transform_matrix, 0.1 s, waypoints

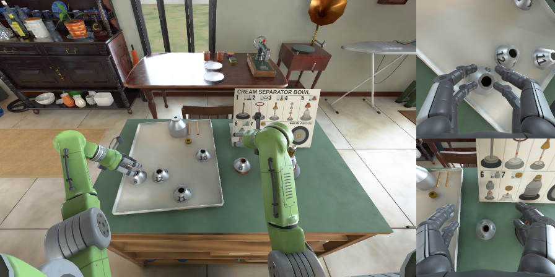R 600 -165 191, 70 2 -71, 4 -100 0, 109, tips 19 -63 147, 18 62 147, -18 63 147, -18 -63 147. L 546 325 72, 24 -47 -85, -65 -73 22, 30, tips 18 23 146, 18 -23 147, -18 -23 146, -18 23 146. Base. Camera 114 3 693, 70 0 -72, 0 -100 0
right matrix: 0.710 0.036 0.704 0.600 0.027 -0.999 0.024 -0.165 0.704 0.002 -0.710 0.191; gripper: 0.109; thumb: 0.019 -0.063 0.147; index: 0.018 0.062 0.147; middle: -0.018 0.063 0.147; ring: -0.018 -0.063 0.147
left matrix: 0.726 -0.646 0.235 0.546 -0.499 -0.730 -0.467 0.325 0.474 0.221 -0.852 0.072; gripper: 0.030; thumb: 0.018 0.023 0.146; index: 0.018 -0.023 0.147; middle: -0.018 -0.023 0.146; ring: -0.018 0.023 0.146
base: 0.000 0.000 0.000

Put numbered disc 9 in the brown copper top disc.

right matrix: 0.708 0.040 0.705 0.599 0.022 -0.999 0.034 -0.163 0.706 -0.009 -0.708 0.111; index: 0.018 0.063 0.147; middle: -0.018 0.062 0.147; ring: -0.018 -0.062 0.147
left matrix: 0.727 -0.644 0.237 0.545 -0.502 -0.734 -0.458 0.330 0.469 0.214 -0.857 0.065; ring: -0.018 0.024 0.146
